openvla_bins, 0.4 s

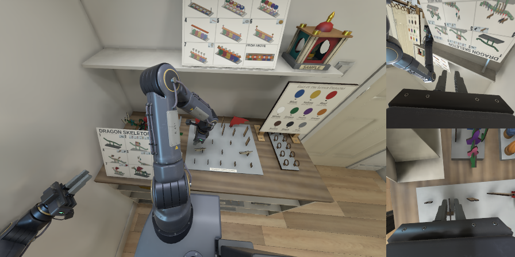R 13 81 788, -30 60 74, 8 -76 65, 16. L -409 180 490, 61 -68 40, -77 -42 47, 18. Base. Head -86 49. Camera 761, 0 -65 -76

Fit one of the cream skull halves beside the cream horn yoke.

140 145 140 128 127 129 37 128 128 128 128 128 128 42 128 128 128 128 128
